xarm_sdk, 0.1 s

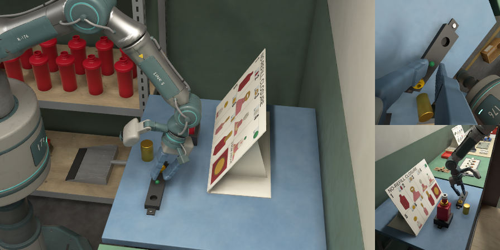R 535 -117 857, -38 -7 -92, -90 -19 39, 20. Base. Camera 634 -1204 1955, -1 77 -64, 100 1 0
arm.set_servo_cartesian([534.6, -117.4, 857.4, 157.3, 0.3, -78.1])
arm.set_gripper_position(193)
base.move(0.0, 0.0, 0.0)

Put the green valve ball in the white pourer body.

arm.set_servo_cartesian([534.2, -119.8, 853.3, 157.4, 0.1, -78.0])
base.move(-0.2, 0.0, 0.0)
